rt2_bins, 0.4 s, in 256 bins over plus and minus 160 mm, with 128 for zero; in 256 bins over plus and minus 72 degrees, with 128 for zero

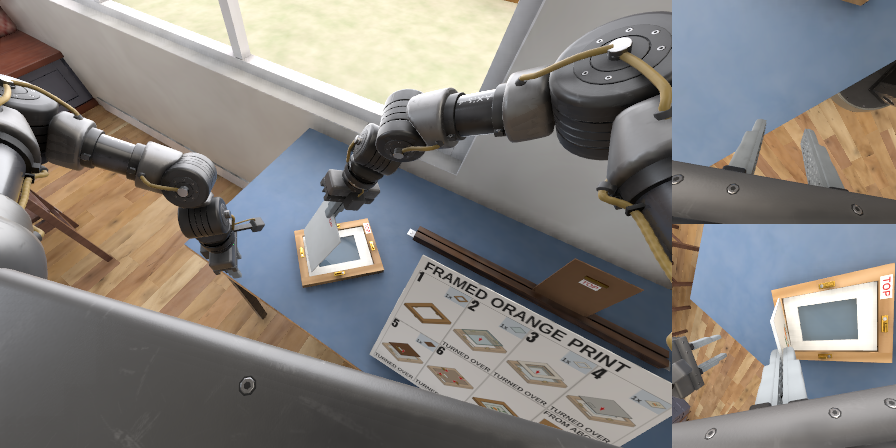R 493 128 194, -10 40 -91, 45 -80 -40, 2. L 354 337 81, 0 0 -100, -90 -44 0, 40. Base. Camera 118 18 744, 53 14 -84, 26 -97 0

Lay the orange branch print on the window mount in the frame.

0 127 128 115 128 128 128 255 128 128 128 128 128 128 162 128 128 128
